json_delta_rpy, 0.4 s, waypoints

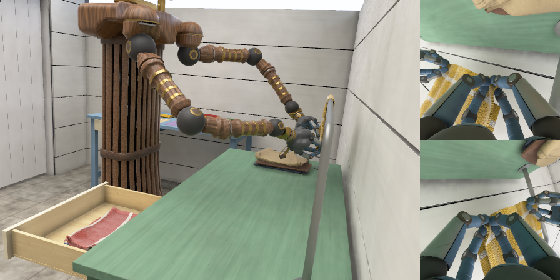R 856 114 988, 64 67 -38, -7 54 84, 8, tips 0 -15 178, 9 -1 174, 2 13 177, -12 -1 177. L 847 330 985, 65 -55 -53, -17 57 -80, 5, tips 0 12 178, 8 0 176, 1 -12 178, -15 0 178. Base. Camera 928 -1515 1343, -35 91 -22, 93 37 7

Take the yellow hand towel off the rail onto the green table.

{"right": {"position": {"x": -64.3, "y": -59.4, "z": 68.6}, "rotation": {"roll": -2.4, "pitch": 9.4, "yaw": -3.2}, "grip": 0.00, "thumb": {"thumb_x": 0.0, "thumb_y": 9.5, "thumb_z": -5.8}, "index": {"index_x": -8.9, "index_y": 0.8, "index_z": -5.4}, "middle": {"middle_x": -1.4, "middle_y": -15.1, "middle_z": -8.7}, "ring": {"ring_x": 15.9, "ring_y": 1.3, "ring_z": -9.3}}, "left": {"position": {"x": -64.7, "y": -51.4, "z": 72.4}, "rotation": {"roll": -1.0, "pitch": -0.7, "yaw": -1.4}, "grip": 0.00, "thumb": {"thumb_x": 0.0, "thumb_y": -9.5, "thumb_z": -5.5}, "index": {"index_x": -10.6, "index_y": -0.3, "index_z": -6.7}, "middle": {"middle_x": -1.3, "middle_y": 14.2, "middle_z": -8.5}, "ring": {"ring_x": 15.1, "ring_y": -0.1, "ring_z": -8.7}}, "base": {"forward": -0.1, "left": 0.0, "turn_left": 0.0}}
